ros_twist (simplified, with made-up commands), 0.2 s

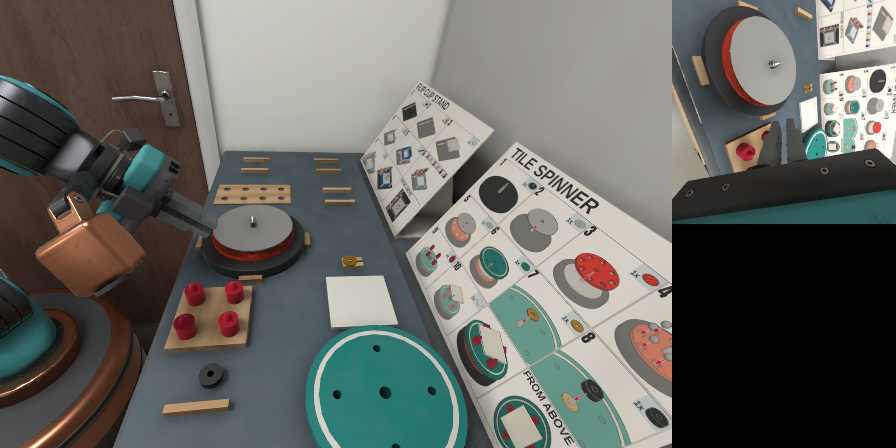R 548 -349 131, 72 -16 -67, 65 -15 74, 9. Base. Camera 526 -763 422, 41 69 -59, 88 -46 7

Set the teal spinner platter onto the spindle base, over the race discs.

twist: {linear: {x: 0.043, y: -0.284, z: -0.019}, angular: {x: -0.04, y: -0.09, z: -0.22}}
gripper: {position: 0.009}
cmd_vel: {linear: {x: 0.000, y: 0.000}, angular: {z: 0.00}}
